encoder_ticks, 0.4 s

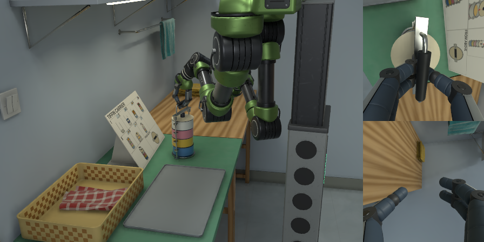R joints 57 -12 137 -1 -87 1, 328 -615 273, 51 -83 -23, 13 -19 97, 50, tips 0 -34 145, 12 33 147, -12 33 147. L joints -61 41 74 -37 -82 -133, 478 -322 251, 15 -2 -99, 98 -14 16, 0, tips 0 3 143, 12 -1 145, -12 -2 145. Torso joints 666. Base. Camera -179 1285 787, 36 -87 -33, -93 -37 -4
2701,1907,3601,2039,1056,2055,50,0,-34,145,12,33,147,-12,33,147,1355,2516,2890,1622,1113,534,0,0,3,143,12,-1,145,-12,-2,145,666,0,0,2048

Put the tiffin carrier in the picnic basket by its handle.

2702,1905,3602,2039,1056,2055,50,0,-35,145,12,33,147,-12,33,146,1353,2530,2910,1623,1086,514,0,0,-13,134,12,14,138,-12,10,139,666,0,0,2048
